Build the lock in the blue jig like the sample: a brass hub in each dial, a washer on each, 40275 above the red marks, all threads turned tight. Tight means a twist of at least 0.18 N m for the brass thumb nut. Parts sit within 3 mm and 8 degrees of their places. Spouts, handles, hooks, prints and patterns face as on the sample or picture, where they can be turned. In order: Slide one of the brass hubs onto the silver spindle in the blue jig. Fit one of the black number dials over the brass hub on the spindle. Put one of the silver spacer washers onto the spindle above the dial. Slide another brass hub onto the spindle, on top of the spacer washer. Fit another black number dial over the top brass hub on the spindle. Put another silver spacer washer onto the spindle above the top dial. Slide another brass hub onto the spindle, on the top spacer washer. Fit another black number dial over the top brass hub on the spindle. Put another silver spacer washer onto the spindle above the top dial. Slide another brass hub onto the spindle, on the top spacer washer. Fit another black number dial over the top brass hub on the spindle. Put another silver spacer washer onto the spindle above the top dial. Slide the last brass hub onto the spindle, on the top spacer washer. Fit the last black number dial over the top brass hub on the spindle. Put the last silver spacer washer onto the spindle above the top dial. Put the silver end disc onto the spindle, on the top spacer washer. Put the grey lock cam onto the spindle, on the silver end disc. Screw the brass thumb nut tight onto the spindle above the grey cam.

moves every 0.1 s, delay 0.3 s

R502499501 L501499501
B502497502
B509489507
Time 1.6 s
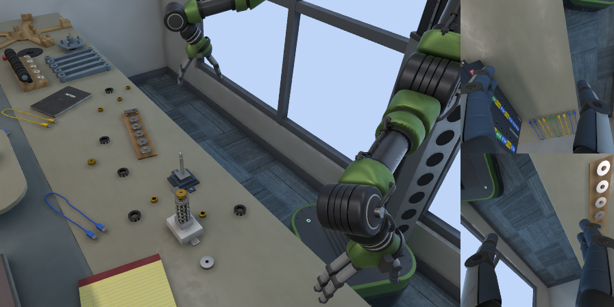C539 R474655546500600500402500480126t500425646i512574647m488574647e538569553 L562656343500600500598500520126t500575645i512426647m488426647e597584407

B518479515
B527469522
B533461527
B538455530
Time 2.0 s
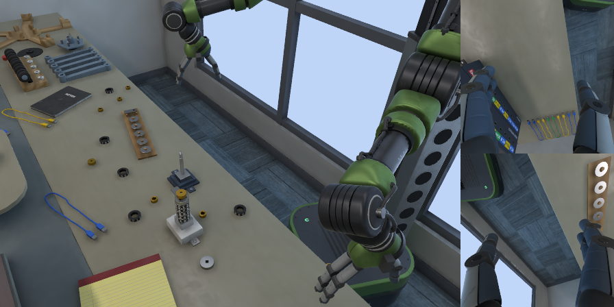C539 R470654545500600501402500478126t500425646i512574647m488574647e532569554 L562656344500600500598500522126t500575645i512426647m488426647e594584410

B541453533
B542453533
B540455532
B535459529
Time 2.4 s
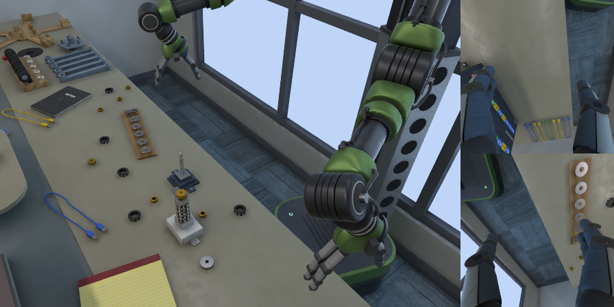C539 R447656546500600500405500470126t500425646i512574647m488574647e509568559 L556656354500600500595500530126t500575645i512426647m488426647e584584421

B529466525
B522475518
B513485511
B505493505
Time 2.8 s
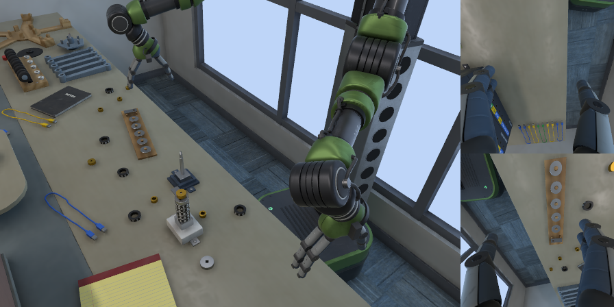C539 R426656543500600500408500461126t500425646i512574647m488574647e488569561 L551656361500600500592500539126t500575645i512426647m488426647e574584430

B504491505
B510482511
B517469519
B523458525
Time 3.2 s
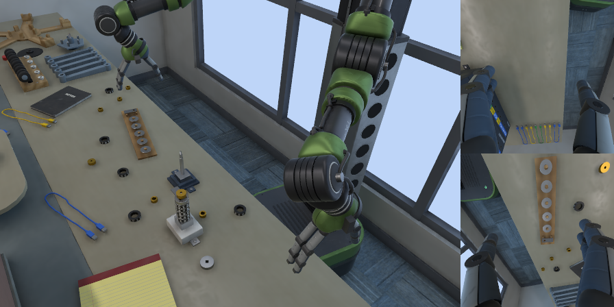C539 R421655542500600500409500459126t500425646i512574647m488574647e482570562 L551656363500600500591500541126t500575645i512426647m488426647e571584433

B528449529
B531445532
B531444534
B530446534
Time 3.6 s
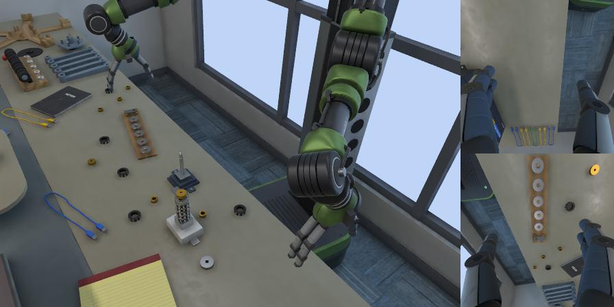C539 R407655541500600500412500453126t500425646i512574647m488574647e465568565 L548656371500600500588500547126t500575645i512426647m488426647e563584443

B528450531
B524457526
B518466521
B512477514
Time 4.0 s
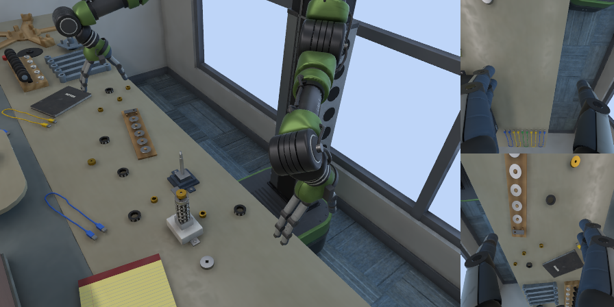C539 R386656539500600500417500445126t500425646i512574647m488574647e443569568 L543655384500600500583500555126t500575645i512426647m488426647e552584456

B506489506
hold
hold
hold
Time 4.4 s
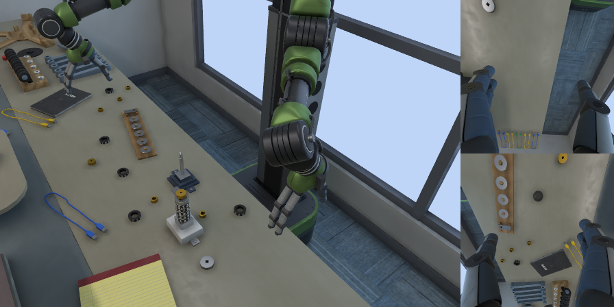C539 R376656537501600500419500441126t500425646i512574647m488574647e432569569 L540655389501600500581500559126t500575645i512426647m488426647e546584462

hold
hold
hold
hold
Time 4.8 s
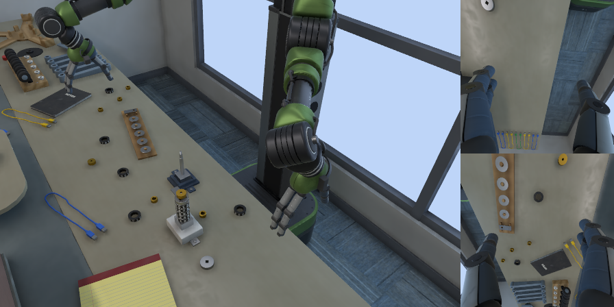C539 R378655536500600500419500441126t500425646i512574647m488574647e432569569 L542656388500600500581500559126t500575645i512426647m488426647e547584461

hold
hold
L502499501
hold
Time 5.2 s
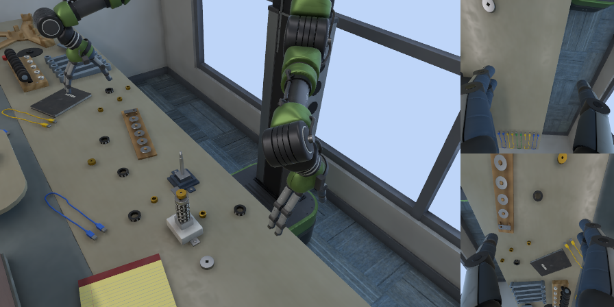C539 R377656537500600500419500441126t500425646i512574647m488574647e432569569 L541656389500600500581500559126t500575645i512426647m488426647e546584461

hold
hold
hold
hold
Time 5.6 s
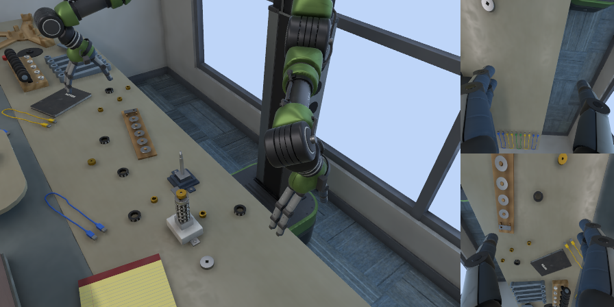C539 R377655537500600500419500441126t500425646i512574647m488574647e432569569 L541656389500600500581500559126t500575645i512426647m488426647e547584461

hold
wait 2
R495503508496496502500t500508500i500492500m500492500 L492501507500506502500t500491500i500509500m500509500
R488507516491491504500t500512500i500488500m500488500 L483502513499512504500t500488500i500512500m500512500
R479513530485482506500t500511500i500489500m500489500 L470504524499522508500t500489500i500511500m500511500
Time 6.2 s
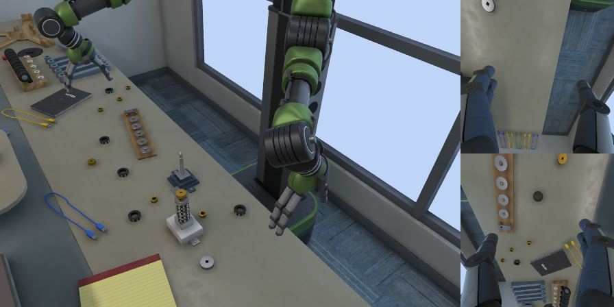C539 R377655537500600500419500441126t500425646i512574647m488574647e432569569 L541656389500600500581500559126t500575645i512426647m488426647e546584461

R473515542481475509500t500510499i500490499m500490499 L460504535499531510500t500489499i500511499m500511499
R473515555480468511500t500511500i500489500m500489500 L455502545499538511500t500489500i500511500m500511500
R477512565483464513500t500511500i500489500m500489500 L455499552498542511500t500489500i500511500m500511500
R485508571487462514500t500512500i500488500m500488500 L459495558498544510500t500488500i500512500m500512500
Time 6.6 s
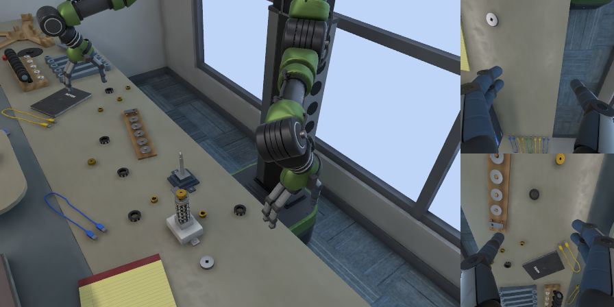C539 R371659543496599487429488430105t500438646i512560647m488560647e435576576 L533657394493600500590506543105t500562646i512440647m488440647e545589469

R493504573492462514500t500511500i500489500m500489500 L465492561498544508500t500488500i500512500m500512500
R501501573497463513500t500511500i500489500m500489500 L472488563498545506500t500489500i500512500m500512500
R507499573501464511500t500511500i500488500m500488500 L478484564498545505500t500496500i500503500m500503500
R512498572505466510500t500511500i500488500m500488500 L485480564498545503500t500486498i500510499m500510499
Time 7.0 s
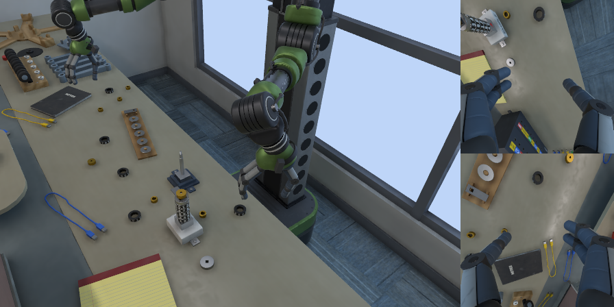C539 R364662563492594467464467413077t500452646i512547647m488547647e444587591 L519656410484599503599517498077t500547646i512454647m488454647e546598488

R515496571508468508500t500503500i500498500m500498500 L492477564497545502500t500497500i500503500m500503500
R519494570511470507500t500513497i500491498m500491498 L499473564496545501500t500486498i500511499m500511499
R522492569513471506500t500502500i500499500m500499500 L504469563495545499500t500504500i500498500m500498500
R525491567514473504500t500512497i500490498m500490498 L510464561494545498500t500504500
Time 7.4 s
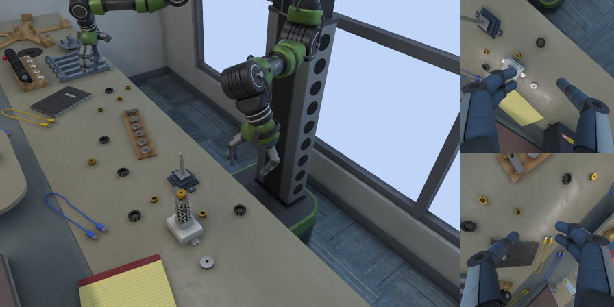C539 R366662585494594467502467406054t500464646i512535647m488535647e455595601 L512651430483598509585519451056t500536645i512463646m488463646e553603507

R526489566515475503500t500499501i500499501m500499501 L515460557493545497500t500507501
R526488561516478501500t500508499i500494499m500494499 L519458552492542496500
R525487556516480501500t500496502i500502501m500502501 L520459545492538495500
R523488547514483500500 L520462536492532495500
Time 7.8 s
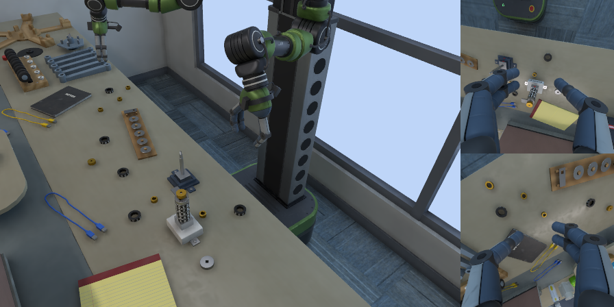C539 R372659607497598478532480407039t500472644i512529646m488529646e466599606 L514640450490599510552514416059t500538645i512462646m488462646e565603524

R520489539512486499500t500495501 L518467528493527496500
R515491529510490499500 L514475520495520497500
R511493521507494499500 L510482513497514498500
R507496512504496500500 L507489507498508499500
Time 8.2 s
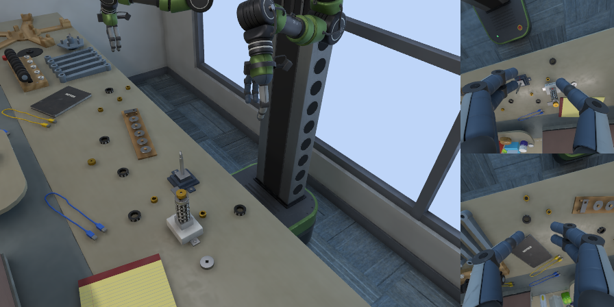C539 R379656624499600493551495414044t500469646i512530647m488530647e475601608 L520628462498600503517503401061t500540645i512461646m488461646e577600534

hold
hold
hold
L501500501
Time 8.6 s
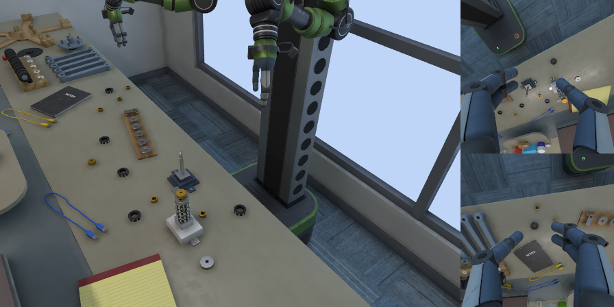C539 R382654629500600499556499417045t500468646i512530647m488530647e478602608 L522623466500600500504500400061t500540645i512461646m488461646e581599537

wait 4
R502499500 L502500500
R502498500
hold
hold
hold
L502500501
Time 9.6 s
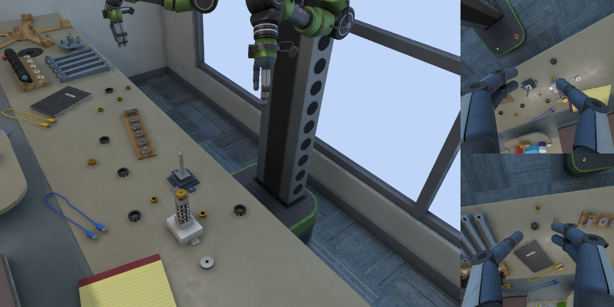C539 R382654629500600500556500417045t500468646i512530647m488530647e478602608 L522623466500600500504500400061t500540645i512461646m488461646e582599537

R502502500e500503500 L502502501e500503500
R502508500e500508500 L502508500e500508500
R502515501e500516500 L502515500e500516500
R501522501e500522500 L501523500e500523500
R501529500e500527500 L501529500e501526500
R501533500e500528500 L501534500e502528501
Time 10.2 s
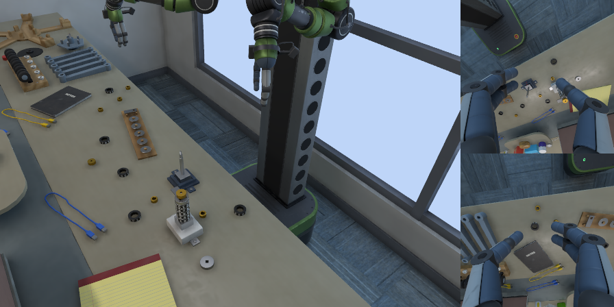C539 R382655629500600500556500417045t500468646i512530647m488530647e478604608 L522625466500600500504500400061t500540645i512461646m488461646e582600538

R501532500e500529500 L501533500e501528501
R501530500e500529500 L502531500e501529500
R501528500e500529500 L502528500e500529500
R501528500e500529500 L502528500e500529500
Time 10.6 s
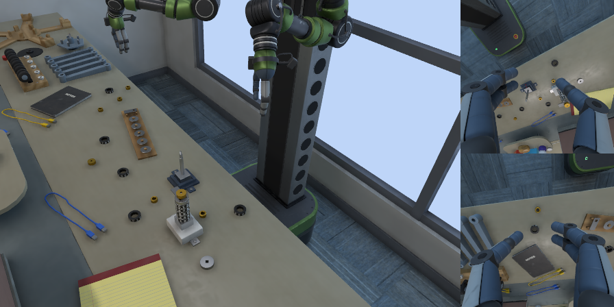C539 R382665629500600500556500417045t500468646i512530647m488530647e478613608 L522634466500600500504500400061t500540645i512461646m488461646e582609538

R501528500e500529500 L501529500e500529500
R501529500e500529500 L501529501e500529500
R501529500e500529500 L501529501e500529500
R501529500e500529500 L501529500e500529500
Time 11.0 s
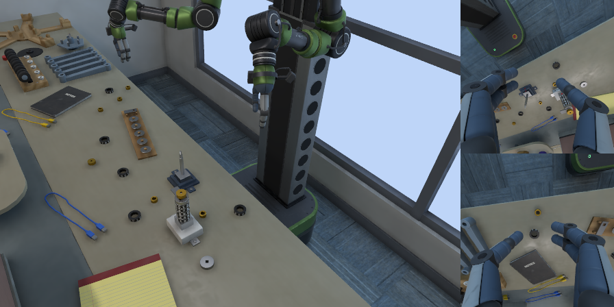C539 R382674629500600500556500417045t500468646i512530647m488530647e478622608 L523643466500600500504500400061t500540645i512461646m488461646e582618538

R501528501e500529500 L501528500e500529500
R501527501e500529500 L501528500e499529499
R501526501e500529500 L501527500e499529499
R501527500e500529500 L501528500e500529499
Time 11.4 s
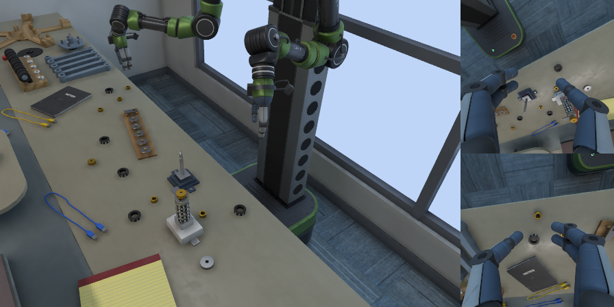C539 R382684629500600500556500417045t500468646i512530647m488530647e478631608 L522653466500600500504500400061t500540645i512461646m488461646e582627538

R501527500e500529500 L501528500e500529500
R501526500e500529500 L501527500e499529499
R501523500e500529500 L501523500e498530498
R501517500e500524500 L501517500e498525498
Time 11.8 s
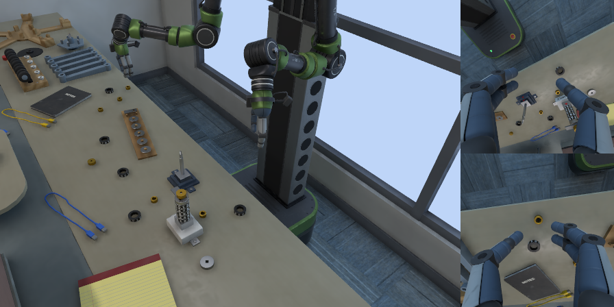C539 R382692629500600500556500417045t500468646i512530647m488530647e478640608 L522662466500600500504500400061t500540645i512461646m488461646e582636538

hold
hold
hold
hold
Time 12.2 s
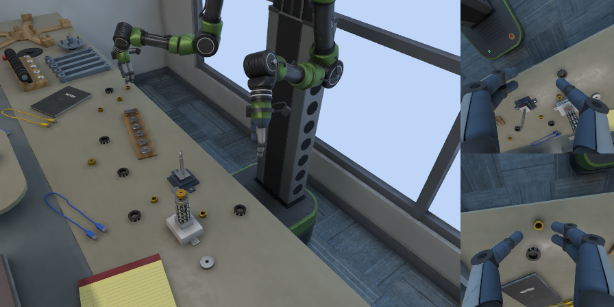C539 R382699629500600500556500417045t500468646i512530647m488530647e478648608 L522669466500600500504500400061t500540645i512461646m488461646e582644538

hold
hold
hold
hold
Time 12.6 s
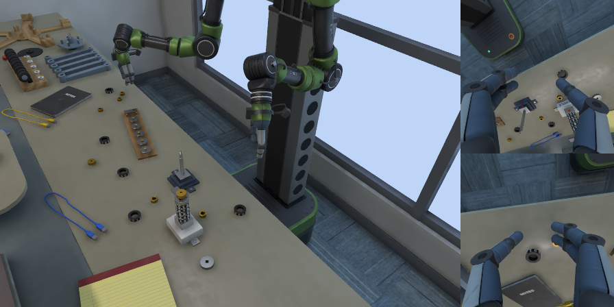C539 R382700629500600500556500417045t500468646i512530647m488530647e478648608 L522669466500600500504500400061t500540645i512461646m488461646e582645537

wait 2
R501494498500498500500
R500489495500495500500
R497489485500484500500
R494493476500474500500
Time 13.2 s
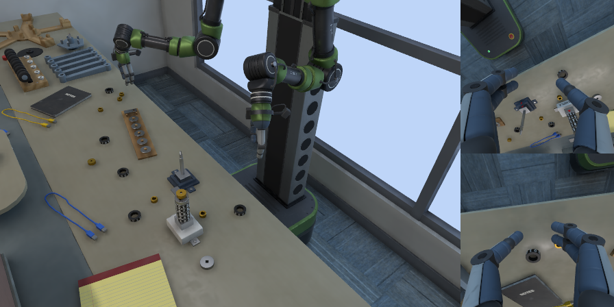C539 R382700629500600500556500417045t500468646i512530647m488530647e478648608 L522669466500600500504500400061t500540645i512461646m488461646e582645537

R492499469501467500500
R492501468501465500500
R493503471500468501500
R494505475500473501500
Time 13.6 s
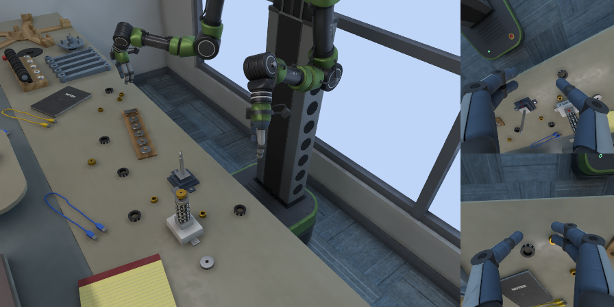C539 R381697625500600500570499428045t500468646i512530647m488530647e479648607 L522669466500600500504500400061t500540645i512461646m488461646e582645537

R495507482499480501500
R497508488499487500500
R499506494499492500500
R500503497
